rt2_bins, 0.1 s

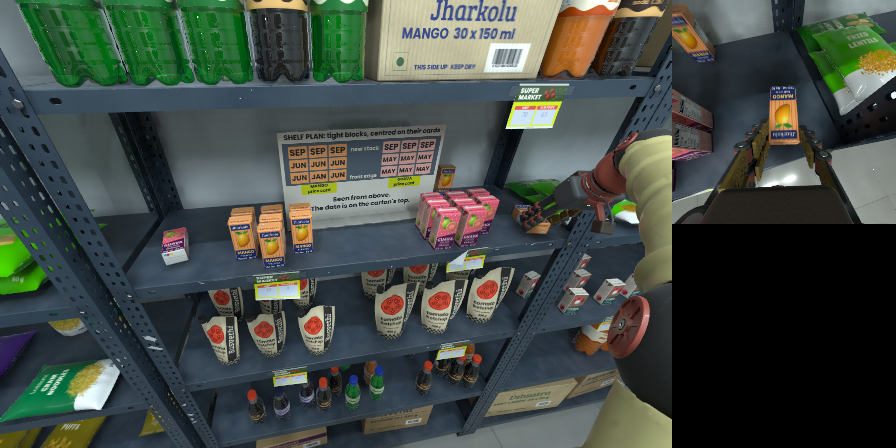R 550 -435 35, 57 -15 -81, -26 -97 0, 45. Base. Head -10 32. Camera 63 172 398, 83 -15 -53, -17 -98 0

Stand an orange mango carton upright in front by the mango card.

0 128 129 133 128 128 128 186 128 128 128 128 128
